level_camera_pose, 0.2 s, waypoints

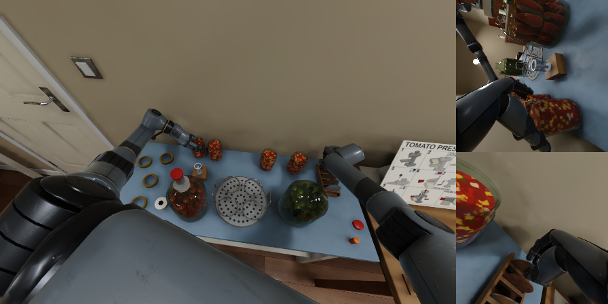R 505 695 459, 25 97 -6, 13 2 99, 15, tips 17 31 124, 25 62 124, 6 62 125, -13 40 67. L -177 650 550, 48 77 43, -67 1 74, 96, tips 17 11 122, 29 -103 124, 6 -105 125, -13 -41 67. Base. Head 25 53. Camera 769, 0 80 60, 100 0 0
R626674365525597494513502599015t500500500i500500500m500500500r500500500 L456662387548577543433501574096t500500500i500500500m500500500r500500500 B500500500 E500500

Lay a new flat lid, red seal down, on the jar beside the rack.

L459667390548577543433500574096i500498500
